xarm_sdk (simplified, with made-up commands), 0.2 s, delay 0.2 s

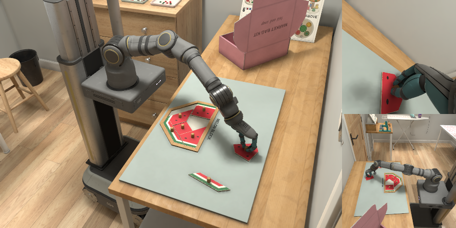R 693 -111 31, 1 0 -100, 99 -14 1, 6, tips 13 31 105, 18 49 105, 4 49 106. Base. Camera 916 -922 884, -42 64 -65, 86 51 -5
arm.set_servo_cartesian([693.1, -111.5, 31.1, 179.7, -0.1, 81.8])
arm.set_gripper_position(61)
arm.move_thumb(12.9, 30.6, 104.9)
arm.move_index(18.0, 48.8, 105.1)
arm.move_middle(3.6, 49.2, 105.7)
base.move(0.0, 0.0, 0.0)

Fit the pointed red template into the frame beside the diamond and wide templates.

arm.set_servo_cartesian([689.6, -110.1, 42.7, 180.3, -0.2, 81.8])
arm.set_gripper_position(0)
arm.move_thumb(12.9, 35.8, 103.1)
arm.move_index(17.8, 46.8, 104.3)
arm.move_middle(3.5, 46.0, 104.4)
